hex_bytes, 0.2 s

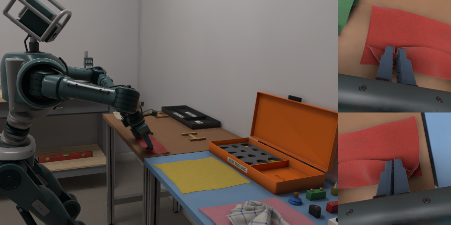R -71 493 1459, 42 89 19, 38 2 -93, 2. L -130 492 1611, 44 88 18, 38 0 -93, 8. Base. Camera 526, 1 23 97, 100 -3 0

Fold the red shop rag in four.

9057FF7947F68377FAFFF9068037857F48397FAF58800800800
